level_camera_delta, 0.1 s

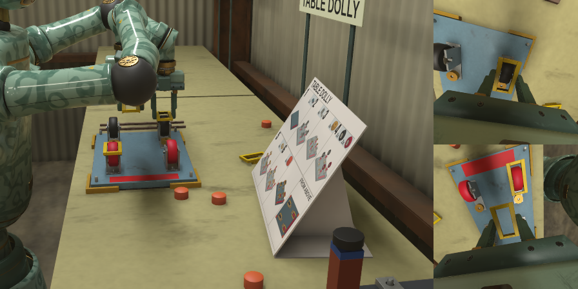R -207 333 1241, 0 100 0, -98 0 -18, 42. L -141 400 1402, 0 100 0, 98 0 18, 42. Base. Camera 495, 1 33 94, 100 -2 0

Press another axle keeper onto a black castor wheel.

R500500500500500500490 L501508500500500500490 B500500500
